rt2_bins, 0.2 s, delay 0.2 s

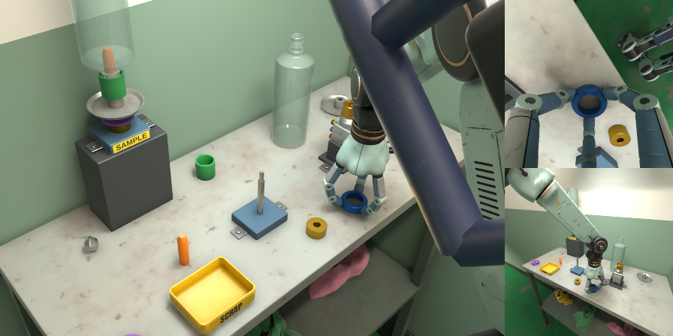R 319 -284 24, 0 0 -100, -24 97 0, 43, tips 0 -29 145, 26 15 146, -25 15 146. Base. Camera 31 428 705, 46 -62 -64, -79 -61 3

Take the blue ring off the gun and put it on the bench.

0 128 128 127 128 128 128 176 128 118 131 141 135 133 114 135 133 128 128 128
